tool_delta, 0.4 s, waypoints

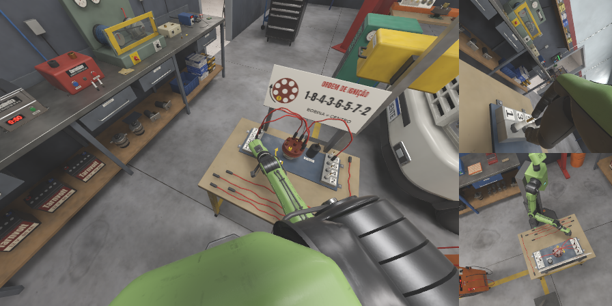R 136 683 483, 16 85 50, -47 -38 79, 8, tips 15 31 123, 16 63 124, 7 43 74, -10 41 66. Base. Head -18 56. Camera 799, 0 83 56, 100 0 0

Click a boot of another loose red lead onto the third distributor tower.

R535436497510534540492t501512497i502489497m499500499r500500498 B500500499
